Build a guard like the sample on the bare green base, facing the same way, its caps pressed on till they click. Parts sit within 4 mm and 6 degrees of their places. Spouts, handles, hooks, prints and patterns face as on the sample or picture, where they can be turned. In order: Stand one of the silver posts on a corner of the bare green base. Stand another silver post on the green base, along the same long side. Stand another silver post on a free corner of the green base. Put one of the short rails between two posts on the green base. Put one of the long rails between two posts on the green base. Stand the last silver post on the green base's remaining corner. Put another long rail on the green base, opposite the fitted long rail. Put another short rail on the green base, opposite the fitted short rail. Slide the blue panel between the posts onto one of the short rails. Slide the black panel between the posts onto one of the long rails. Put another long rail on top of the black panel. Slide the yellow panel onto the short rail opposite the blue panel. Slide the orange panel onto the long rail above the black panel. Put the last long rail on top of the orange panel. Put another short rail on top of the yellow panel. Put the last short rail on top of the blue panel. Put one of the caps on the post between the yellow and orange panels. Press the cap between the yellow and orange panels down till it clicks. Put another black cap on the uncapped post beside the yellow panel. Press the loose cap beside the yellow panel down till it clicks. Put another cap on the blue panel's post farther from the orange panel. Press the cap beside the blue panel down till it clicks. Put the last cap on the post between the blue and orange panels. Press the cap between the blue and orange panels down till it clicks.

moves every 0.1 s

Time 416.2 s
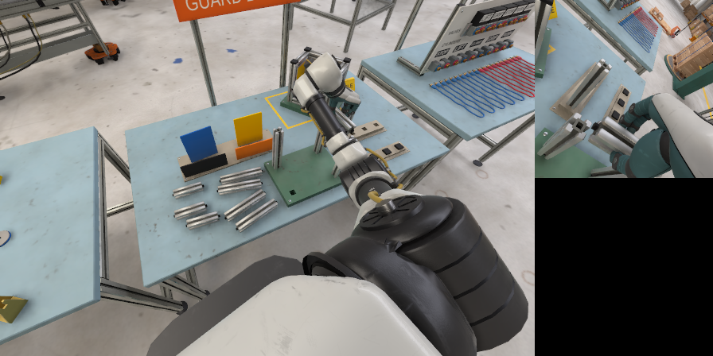C555 R563621401505600497590497543022t515530624i523567625m506567625r490543556l478541551e556599317 E465555

hold
R500499499499501500500
R500502499499502500500
R499505499499502500500
R499507499500502500500
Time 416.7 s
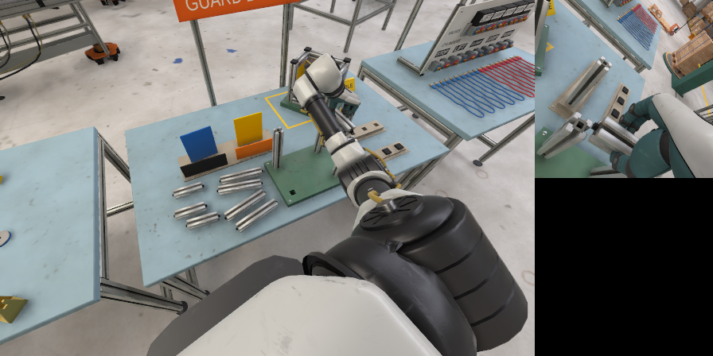C555 R563622401505600496591497541022t515530624i523567625m506567625r490543556l478541551e555600318 E465555

R500508499
R500509499
R500508498
R499506498
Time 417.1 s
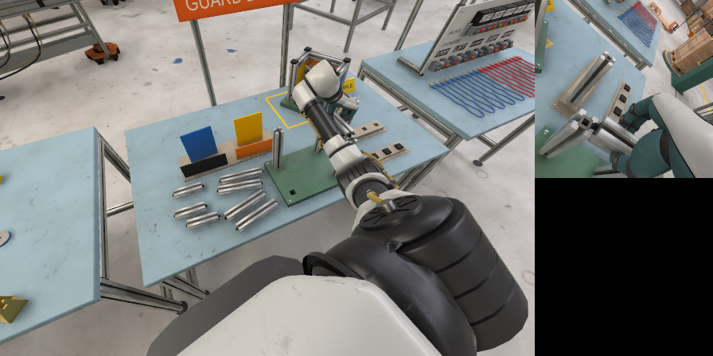C555 R563627401505600496592497540022t515530624i523567625m506567625r490543556l478541551e554601317 E465555

R499502498
hold
hold
hold
R500503499
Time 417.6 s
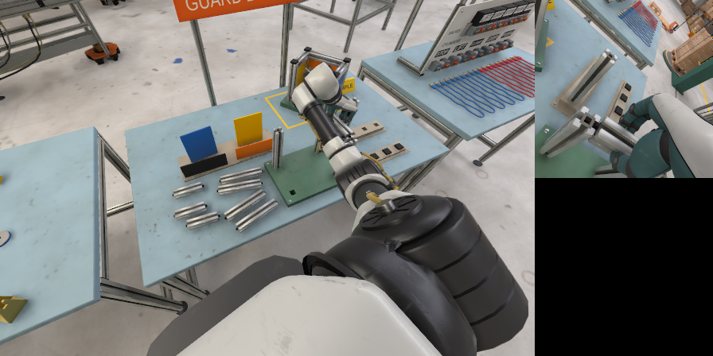C555 R563628401505600496592497540022t515530624i523567625m506567625r490543556l478541551e554601316 E465555

R500509499t501513497
R500517498
R500523498
R499528498t502515496
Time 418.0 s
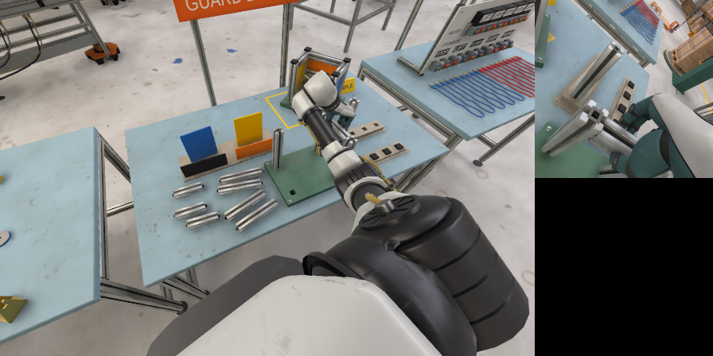C555 R563635401505600495592497540022t515529624i523566625m506566625r490543556l478541551e553603315 E465555

R499528498
R500528498
R500528499
R499529498
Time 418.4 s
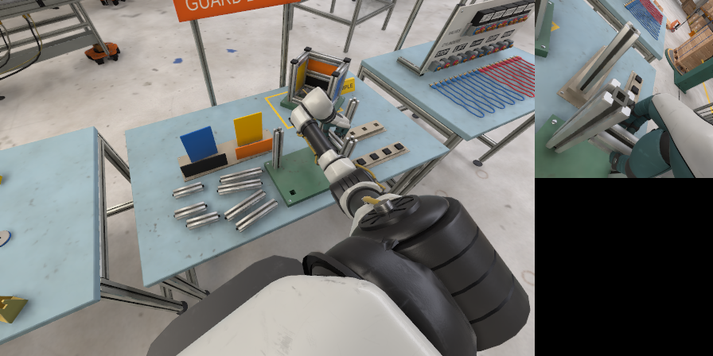C555 R563648401505600495592497540022t515529624i523566625m506566625r490543556l478541551e551606313 E465555

R499528498
R500528498
R500528499
R499528499
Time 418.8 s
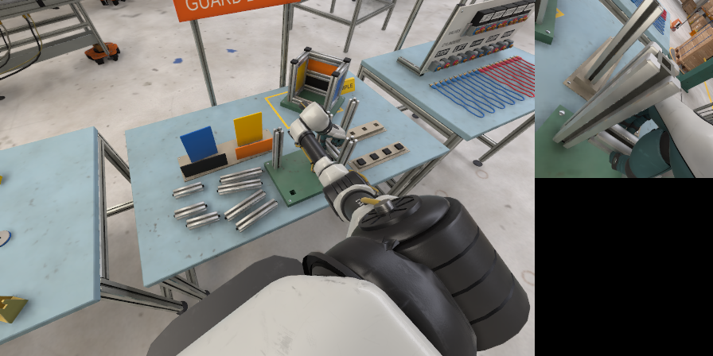C555 R563660401505600495592497540022t515529624i523566625m506566625r490543556l478541551e547607312 E465555

R499527498
R499524498
R500519498
R500513498
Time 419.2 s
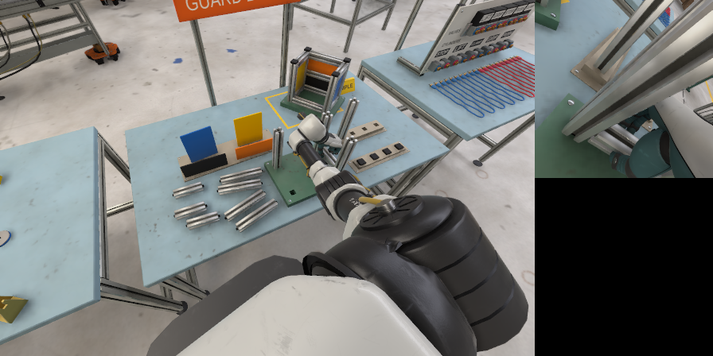C555 R563671401505600495591497540022t515529624i523566625m506566625r490543556l478541551e542608313 E465555

R500509499
R499507499
R499505498
R499502498
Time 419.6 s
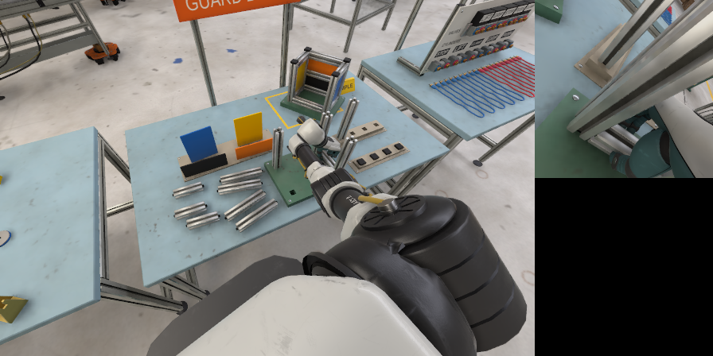C555 R563675401505600495591497540022t515529624i523566625m506566625r490543556l478541551e540607314 E465555

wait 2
Rt501511497i499495498m500493497
R500498498t500504499i500498499m500498499
Rt500499500i500501500m500501500
Rt500497500i500503500m500503500
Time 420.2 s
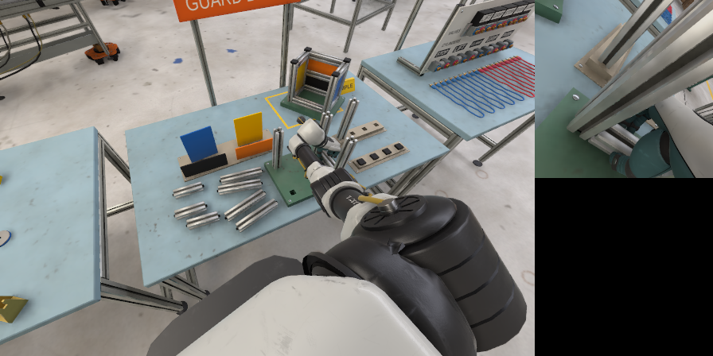C555 R563676402505600496592497540025t515528624i524567625m507568625r490543556l478541551e540607314 E465555

Rt500495500i500505500m500505500
Rt500489500i500510501m500509500r500499502l500500503
Rt500491500i500507501m500507500r500498506l500499503
Rt500495500r500499504l501498506
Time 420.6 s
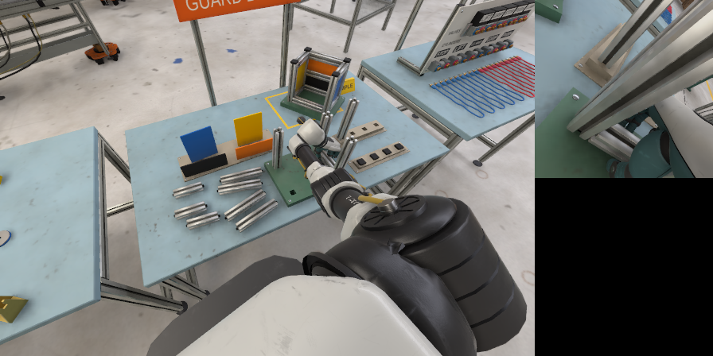C555 R563676401505600496592497540043t515518624i523576625m507576625r490541560l478541554e540607314 E465555

Rl500499504
R500495499r500500502
R500490499l500500502
R500483499r500500502
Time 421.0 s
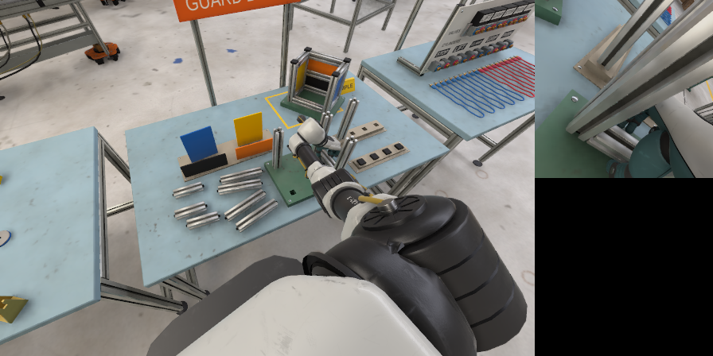C555 R563674402505600496592497540044t515518624i523576625m507576625r490541562l478540558e541607314 E465555

R500475498r500500502
R497471496500499500500r500500502l501500501
R492470492500496500500r500500502
R483477486500492500500
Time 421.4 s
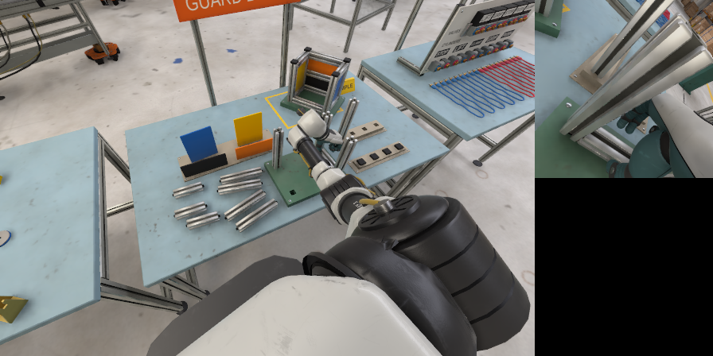C555 R561663400505600496590497543044t515518624i523576625m507576625r490541565l479540559e546609311 E465555

R475486480500488501500r500499501l500499501
R468495476500484501500
R463499473500482501500r500499501
R461500471500481501500
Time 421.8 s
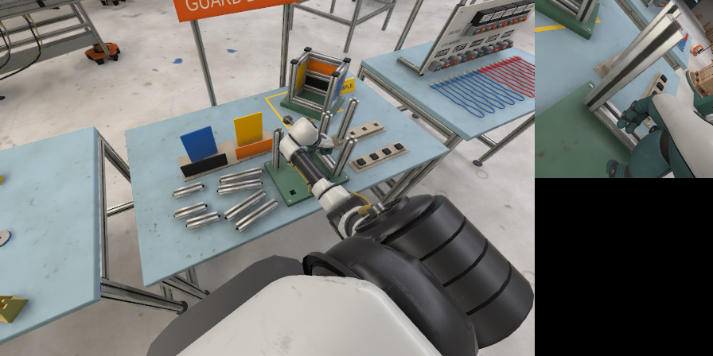C555 R548661391505600498578498562044t515518624i523576625m507576625r490540566l478539560e550616300 E465555

R460501471499481501500
R461500471500480501500
R460500471500480501500
R460500473500480501500
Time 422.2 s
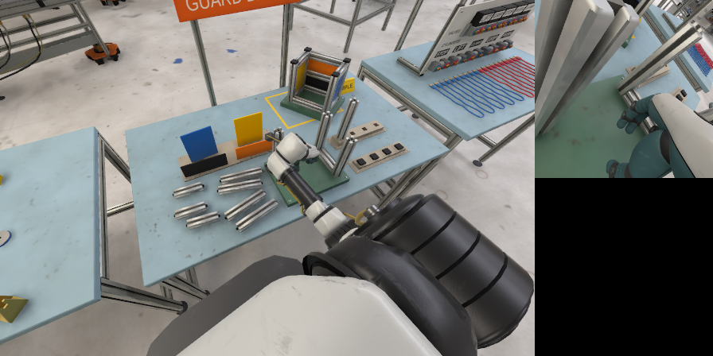C555 R532662379505600499558499582044t515518624i523576625m507576625r490540566l478539560e548622287 E465555

R459501476499481501500
R459501481500481501500
R457500487500480502500
R455500493500480502500
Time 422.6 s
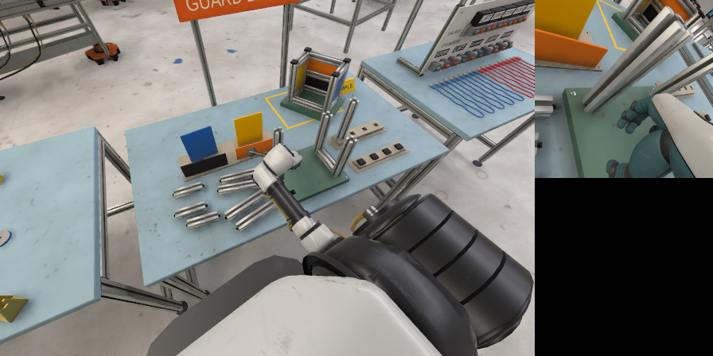C555 R515663373503600499533500594044t515518624i523576625m507576625r490540566l478539560e541626278 E465555

R454500499500481501500
R453501505500481501500
R452500510500480501500
R451500512500480501500
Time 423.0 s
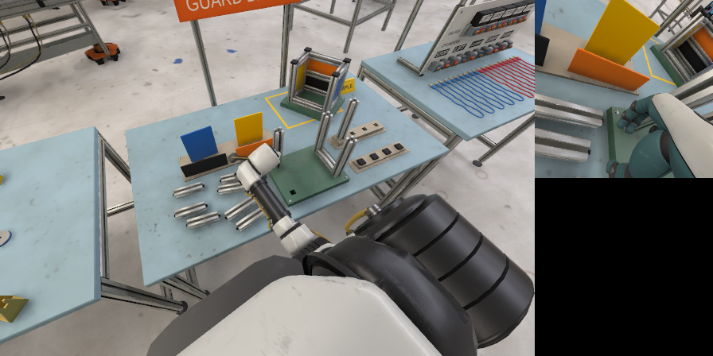C555 R498663375502600500509500600044t515518624i523576625m507576625r490540566l478539560e528626278 E465555

R451500513500480501500
R453500512500481502500
R456500511500482502500
R463505509500486501500
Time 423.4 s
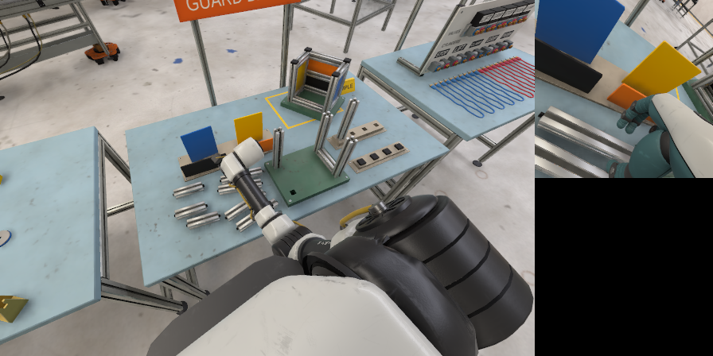C555 R477664380501600500480500598044t515518624i523576625m507576625r490540566l478539560e517623284 E465555

R473513506500490501500
R484517503500493501500
R493516501
R498509500
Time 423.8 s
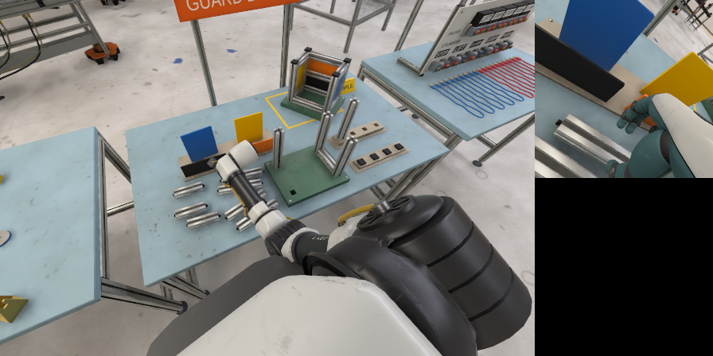C555 R471671382500600499472501596044t515518624i523576625m507577625r490540566l478539560e513621287 E465555

hold
hold
hold
R501503499
R501509499
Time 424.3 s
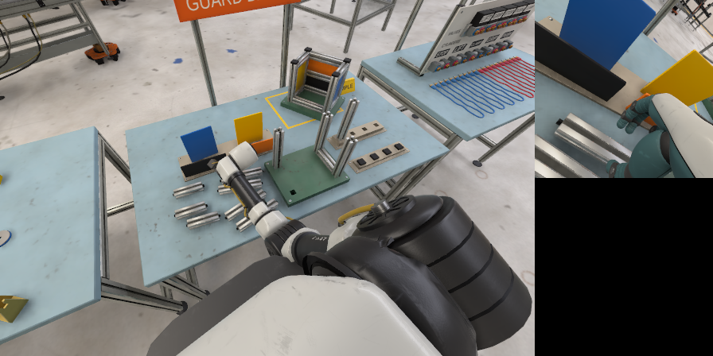C555 R471672382500600500472500596044t515518624i523576625m507577625r490540566l478539560e513621287 E465555

R501516499
R500519500
R500518500
R500512499
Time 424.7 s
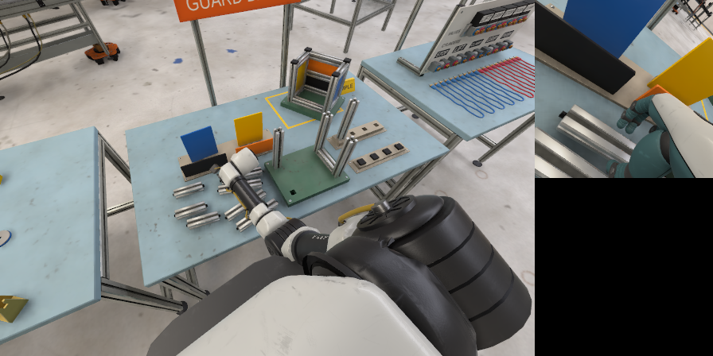C555 R471680383500600500472500596044t515518624i523576625m507577625r490540566l478539560e513620288 E465555

R500506498
hold
hold
hold
Rt500504500i500495500m500496500
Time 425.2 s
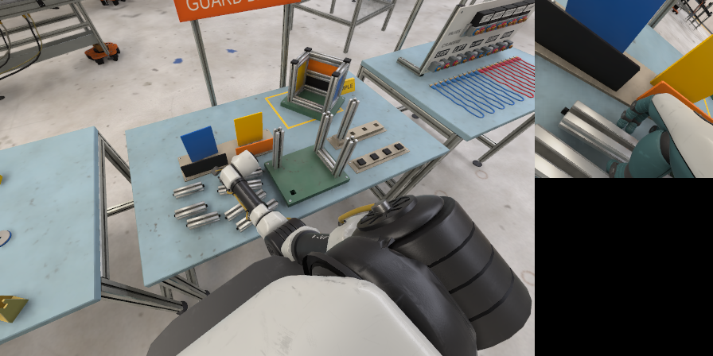C555 R471682382500600500472500596043t515518624i523576625m507577625r490540566l478539560e513620288 E465555

hold
Rt500504500i500495500m500496500
Rt500504500i500495500m500496500
Ri500495500m500496500
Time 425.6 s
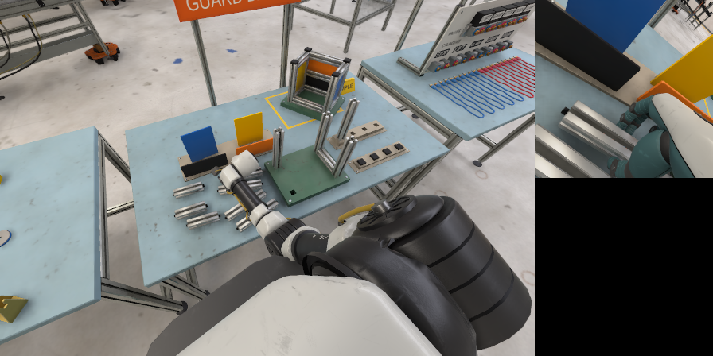C555 R471682382500600500472500596033t515522624i523570625m507572625r490540566l478539560e513620288 E465555

Rt500504500i500495500m500496500
Rt500504500i500495500m500496500
Rt500499500i500495500m500496501
Ri500499500m500496501
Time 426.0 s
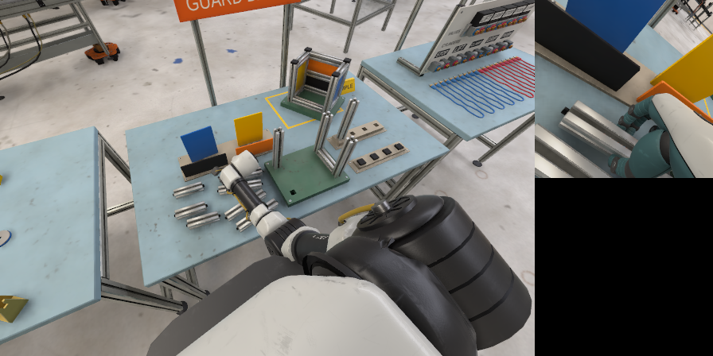C555 R471682382500600500472500596026t515524625i524565626m507566625r490540566l478539560e513620288 E465555

Rm500495500
Rm500494500
Rt500502500i500499500m500499500
Rt501510499i500495499m500497499r500500499l501501499
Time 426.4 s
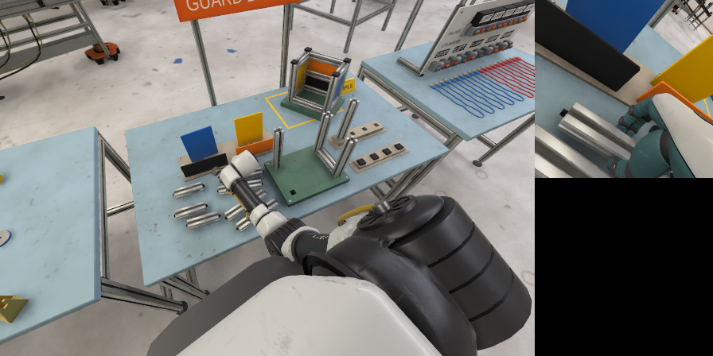C555 R471682382500600500472500596026t515522625i524564626m507562626r490540566l478539560e513620288 E465555

Rt501518496i499492498m499495497r500500497l501501497
Rt502521495i499491497m499492496
Rt501519495m499492496r500500497l501500497
Rt501519495i499489497m500490496r500500497l501500498
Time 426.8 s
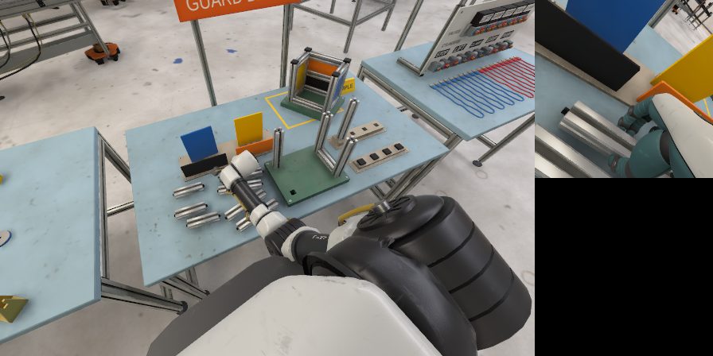C555 R471682382500600500472500596022t515525624i524562625m506562625r490540563l479540557e513620288 E465555

Rl501500498
Ri498490497r500500497l500500498
hold
Rt502520495r500501497l500500498
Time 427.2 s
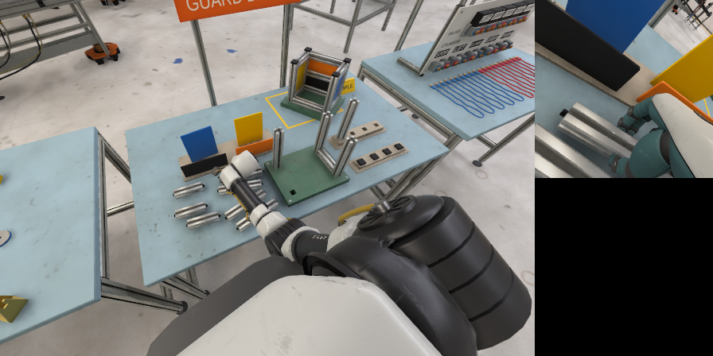C555 R471682382500600500472500596022t514525624i524562625m507562625r490540559l479540554e513620288 E465555

hold
R499495499r500501498l500501498
R499490499
R499482500
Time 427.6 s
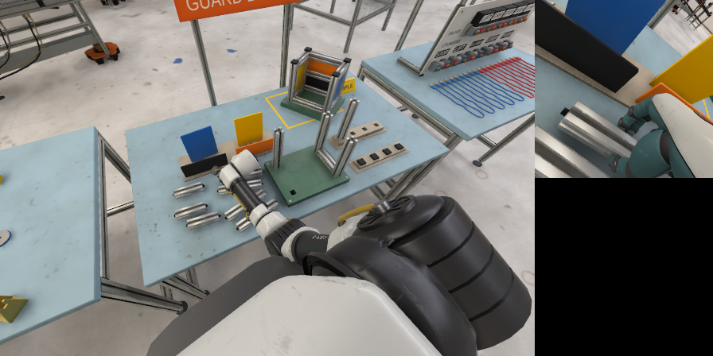C555 R471680382500600500472500596022t515525624i523562625m507562625r490541557l478540552e513621287 E465555

R500474499r500501499l500501499
R502465502
R506460507
R514457517501499499500r500502499
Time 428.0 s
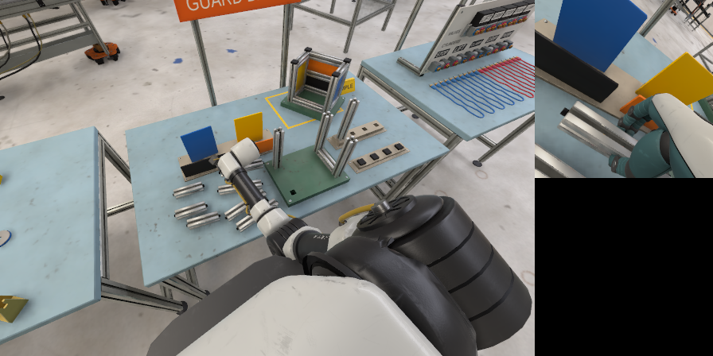C555 R473667384500600500472500596022t515525624i523562625m507562625r490542556l478541551e514621288 E465555

R521460527501498499500
R528463534501497500500
R529464536501497500500
R530464535
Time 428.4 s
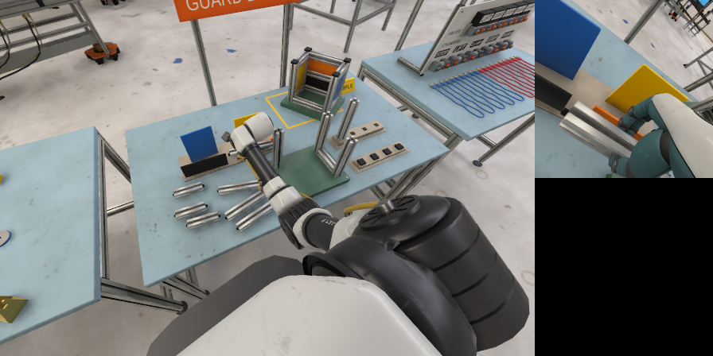C555 R484653398501600501468499595022t515525624i523562625m507562625r490543556l478541551e521617299 E465555

R530463534501498499500
R533462530501497500500
R537461524501497500500
R541460515502497500500
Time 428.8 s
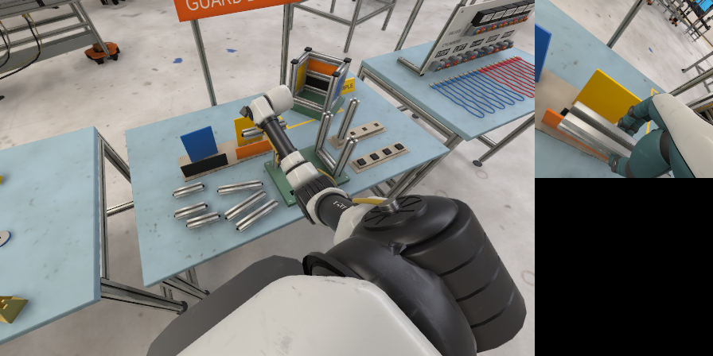C555 R498639410501600502465498594022t515525624i523562625m507562625r490543556l478541551e530610311 E465555

R544461506
R546462497501498499500
R547464490501498499500
R545466486501497500500
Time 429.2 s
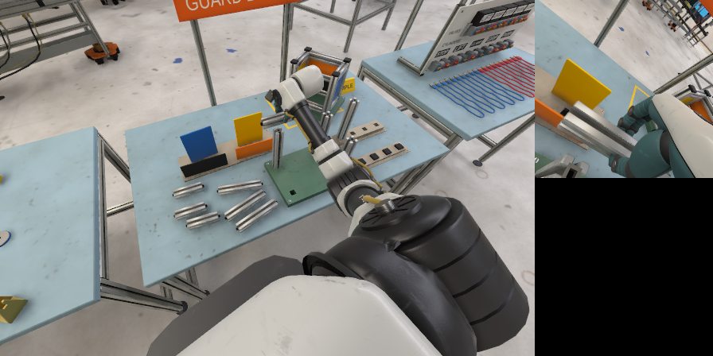C555 R517625409501600504462496592022t515525624i523562625m507562625r490543556l478541551e550605314 E465555

R543468485
R537472486500498500500
R529477489
R518489492500499500500t503519495
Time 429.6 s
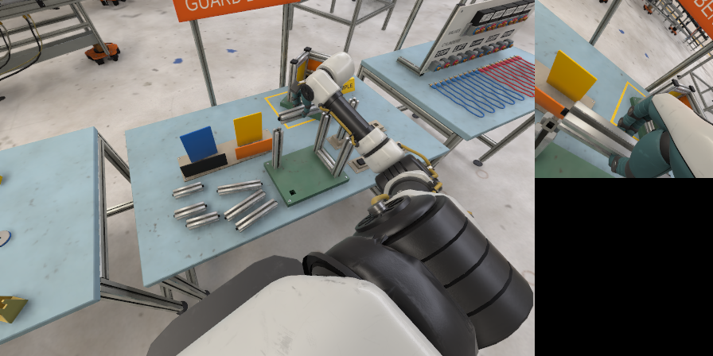C555 R530615404501600505459496591022t515525624i523562625m507562625r490543556l478541551e574593312 E465555

R509501495
R504511497
R501512499
R500509499
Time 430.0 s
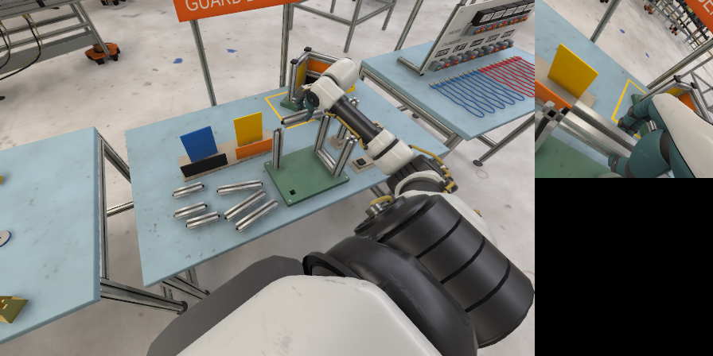C555 R532620403501600505459496591022t515525624i523562625m507562625r490543556l478541551e580591310 E465555

hold
hold
hold
R499499499499499499500
R498502500499498499500
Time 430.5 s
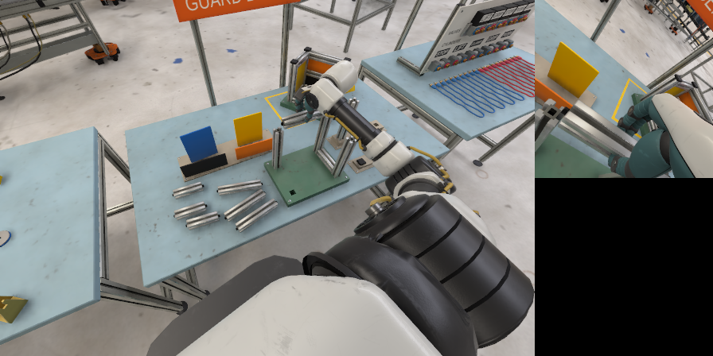C555 R532621403501600504459497591022t515525624i523562625m507562625r490543556l478541551e579592310 E465555

R498505500
R499507500
R500508499
R500507499
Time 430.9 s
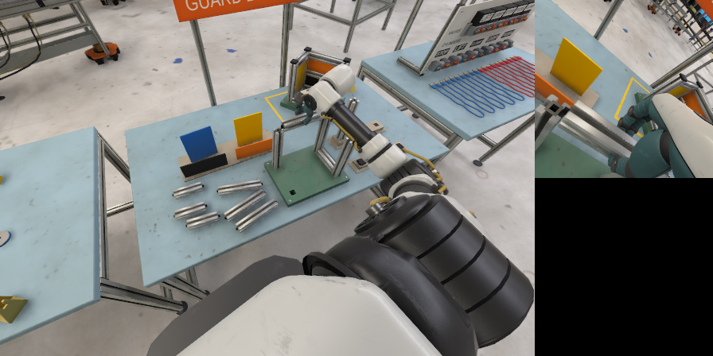C555 R532625404502600504457497590022t515525624i523562625m507562625r490543556l478541551e577594310 E465555

R499506498
R499505498
hold
hold
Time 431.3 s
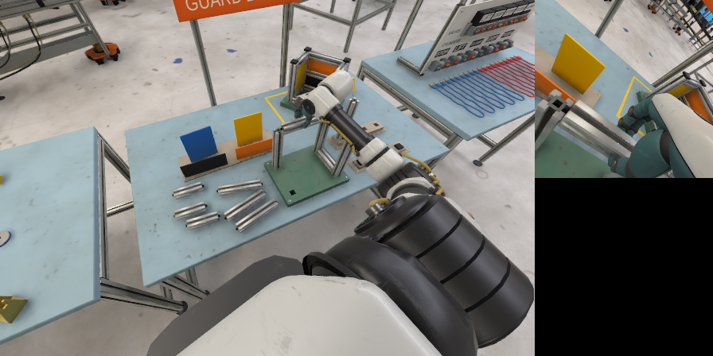C555 R532628404502600504458497590022t515525624i523562625m507562625r490543556l478541551e576596309 E465555

hold
R499502499
R499508499
R499517499
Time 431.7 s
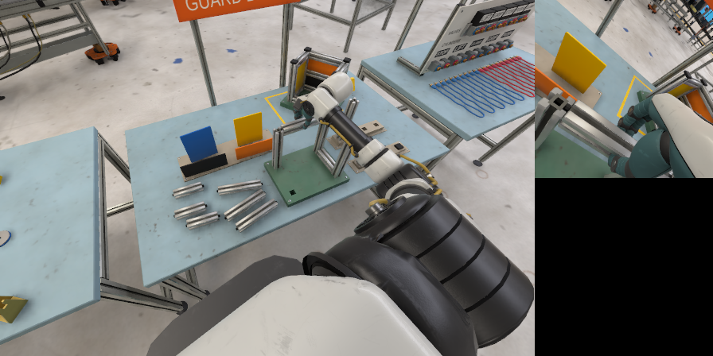C555 R532630404502600504458497590022t515525624i523562625m507562625r490543556l478541551e575597308 E465555

R500523499
R500527498
R499528498
R499528498
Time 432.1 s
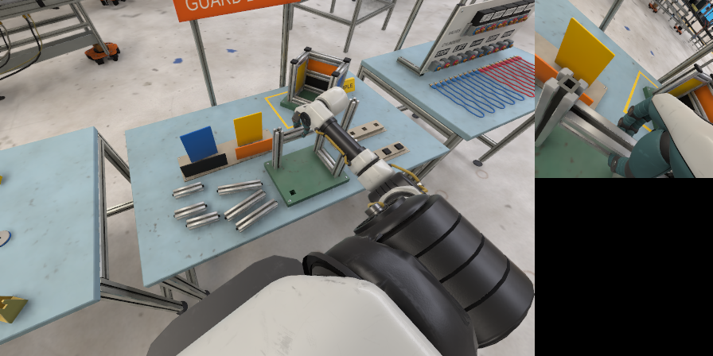C555 R532639404501600504457497590022t515525624i523562625m507562625r490543556l478541551e571602306 E465555

R500528499
R500528499
R499527499
R499527499500499500500
